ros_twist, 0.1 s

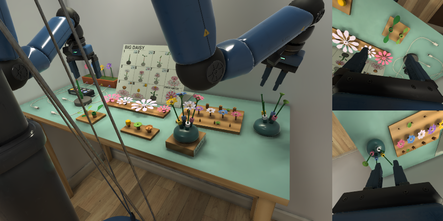R 479 -397 201, 24 19 -95, 9 97 22, 29. L 330 293 210, 10 3 -99, -29 96 0, 94. Base. Camera -201 -403 455, 75 45 -48, 48 -87 -7

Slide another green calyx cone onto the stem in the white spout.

right_twist: {linear: {x: -0.022, y: 0.108, z: -0.021}, angular: {x: 0.03, y: 0.28, z: -0.63}}
right_gripper: {position: 0.029}
left_twist: {linear: {x: 0.000, y: 0.000, z: 0.000}, angular: {x: 0.00, y: 0.00, z: 0.00}}
left_gripper: {position: 0.094}
cmd_vel: {linear: {x: 0.000, y: 0.000}, angular: {z: 0.00}}
